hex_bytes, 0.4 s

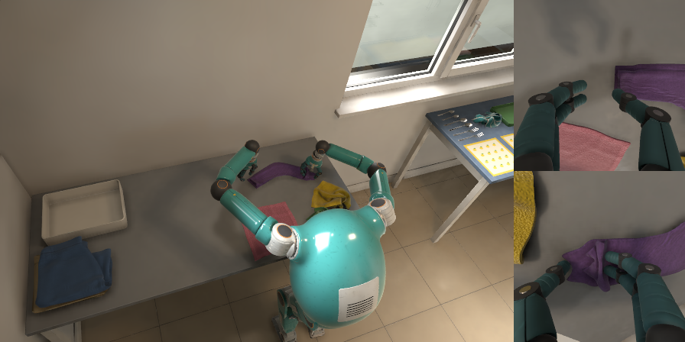R 389 1543 1317, -17 98 5, -95 -18 25, 50, tips 0 -52 145, 12 16 147, -12 14 147. L 43 1467 1222, -8 99 8, 78 1 62, 36, tips 0 27 145, 12 -26 146, -12 -26 147. Base. Camera 1567, 5 76 65, 100 -7 0

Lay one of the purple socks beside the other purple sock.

7FE84C80E76A8037F2BE18007F08048007A88018007A9802800800800800800800B65800800800800800800800800800800800800
